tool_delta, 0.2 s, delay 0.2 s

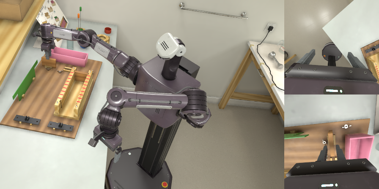R -438 1175 1474, 0 100 0, 12 0 99, 28. L 14 953 628, 0 100 0, -75 0 66, 110. Base. Camera 1280, 12 69 71, 99 -17 0

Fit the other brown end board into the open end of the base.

R500500530501500500500 L500500500500500500500 B500500500
